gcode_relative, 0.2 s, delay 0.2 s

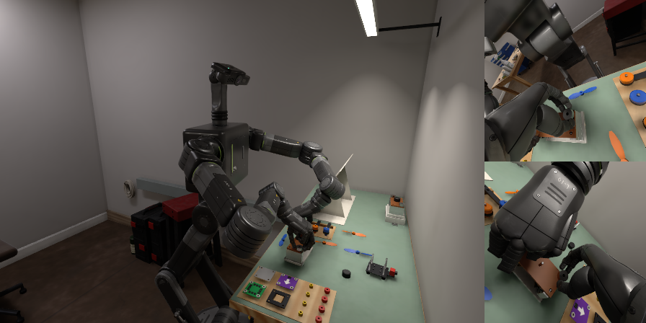R 342 -87 928, 0 0 -100, 100 9 0, 21, tips 14 29 124, 24 65 125, 5 65 125, -10 43 56, -22 42 51. L 329 22 927, 0 0 -100, 98 19 0, 20, tips 16 -28 125, 25 -63 126, 6 -64 126, -10 -43 56, -22 -41 51. Base. Camera 437 -945 1463, -34 91 -25, 94 35 0

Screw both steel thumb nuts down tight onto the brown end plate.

T1 G91 G1 X-1.0 Y-0.5 Z-0.2 A0.0 B0.0 C19.6 S23.3
T1 M100 (thumb) 0.3 -1.3 0.1
T1 M100 (ring) 0.1 -1.1 1.7
T1 M100 (little) -0.4 -1.0 1.1
T2 G91 G1 X0.3 Y0.3 Z0.4 A0.2 B0.0 C19.6 S27.6
T2 M100 (thumb) -1.1 -1.7 -0.6
T2 M100 (middle) 0.0 0.0 -0.9
T2 M100 (ring) 0.3 1.5 4.9
T2 M100 (little) 0.3 1.8 3.9
